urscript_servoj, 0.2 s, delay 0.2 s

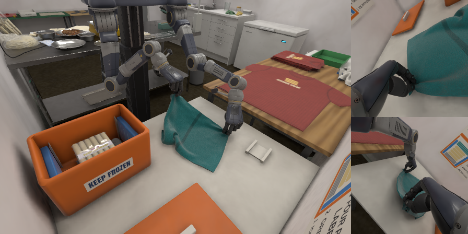R joints 11 19 -44 119 3 -90 16, 431 -23 146, 10 4 -99, 92 37 10, 0, tips 15 41 123, 25 44 124, 7 53 127, -10 43 56, -22 42 51. L joints -3 54 4 33 25 -61 -51, 686 104 20, 0 0 -100, -72 69 0, 0, tips 14 -36 125, 26 -47 124, 7 -50 126, -10 -41 57, -21 -40 52. Torso joints 597. Base. Camera 1039 -481 597, -62 47 -62, 57 82 5
servoj([0.1889, 0.3321, -0.7766, 2.0722, 0.0510, -1.5753, 0.2818]) # right
rq_move(255) # right
set_thumb([0.015, 0.041, 0.123]) # right
set_index([0.025, 0.044, 0.124]) # right
set_middle([0.007, 0.053, 0.127]) # right
set_ring([-0.010, 0.043, 0.056]) # right
set_little([-0.022, 0.042, 0.051]) # right
servoj([-0.0502, 0.9439, 0.0635, 0.5724, 0.4377, -1.0607, -0.8960]) # left
rq_move(255) # left
set_thumb([0.014, -0.036, 0.125]) # left
set_index([0.026, -0.047, 0.124]) # left
set_middle([0.007, -0.050, 0.126]) # left
set_ring([-0.010, -0.041, 0.057]) # left
set_little([-0.021, -0.040, 0.052]) # left
set_torso([0.597])
set_base([0.000, 0.000, 0.0000])

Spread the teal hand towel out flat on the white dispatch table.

servoj([0.1930, 0.5011, -0.6948, 1.9740, 0.1776, -1.6001, 0.2483]) # right
set_thumb([0.018, 0.068, 0.110]) # right
set_index([0.019, 0.035, 0.119]) # right
set_middle([0.004, 0.035, 0.117]) # right
set_little([-0.021, 0.041, 0.052]) # right
servoj([-0.0548, 0.8931, 0.0427, 0.8553, 0.3198, -1.1736, -0.6455]) # left
set_thumb([0.019, -0.069, 0.109]) # left
set_index([0.020, -0.037, 0.120]) # left
set_middle([0.005, -0.034, 0.116]) # left
set_ring([-0.010, -0.044, 0.056]) # left
set_little([-0.021, -0.041, 0.051]) # left
set_base([0.000, 0.000, 0.0001])
